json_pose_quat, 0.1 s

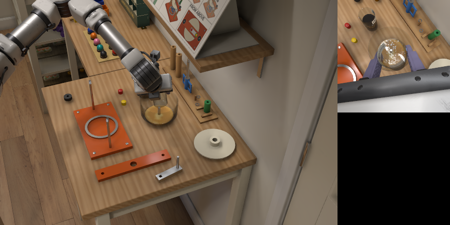R 760 -39 143, 38 50 -78, 90 -40 19, 49. Base. Camera 347 -1037 1028, 30 68 -67, 92 -40 2
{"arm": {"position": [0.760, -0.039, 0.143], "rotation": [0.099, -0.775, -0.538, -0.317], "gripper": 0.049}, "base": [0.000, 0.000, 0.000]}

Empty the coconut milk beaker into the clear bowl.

{"arm": {"position": [0.739, 0.013, 0.145], "rotation": [0.139, -0.743, -0.573, -0.317], "gripper": 0.040}}
